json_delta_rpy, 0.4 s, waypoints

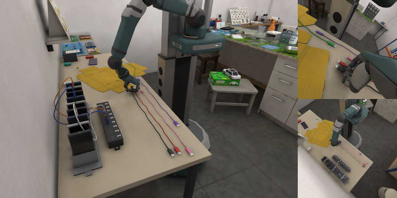R 75 -415 8, -17 -12 -98, 15 98 -15, 0, tips 18 41 106, 19 56 108, 6 44 70. Base. Camera 1031 -690 556, -79 32 -51, 38 93 0

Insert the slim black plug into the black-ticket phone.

{"arm": {"position": {"x": 16.3, "y": -7.9, "z": 42.3}, "rotation": {"roll": -12.0, "pitch": 1.7, "yaw": -4.9}, "thumb": {"thumb_x": 1.8, "thumb_y": 12.2, "thumb_z": -8.0}, "index": {"index_x": 2.4, "index_y": -10.9, "index_z": -6.9}, "middle": {"middle_x": 0.0, "middle_y": 0.0, "middle_z": -4.6}}}
